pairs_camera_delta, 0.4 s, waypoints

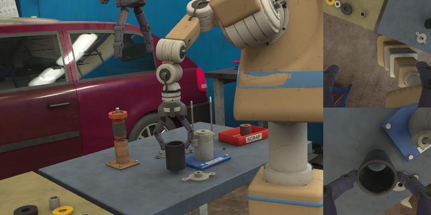R 43 122 1302, 8 98 19, 100 -7 -4, 57, tips 0 -37 146, 0 36 146. L -61 -133 918, 7 98 19, 43 -21 88, 126, tips 0 75 146, 0 -74 147. Base. Camera 470, -7 -98 -19

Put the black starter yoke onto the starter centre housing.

R: position x=+5 y=-145 z=-14 rotation rx=+0.9 ry=+8.8 rz=+1.9 grip=-15 thumb thumb_x=+0 thumb_y=+28 thumb_z=-8 index index_x=+0 index_y=-40 index_z=-14 | L: position x=+1 y=+0 z=+0 | base forward=+0 left=+0 turn_left=+0.0
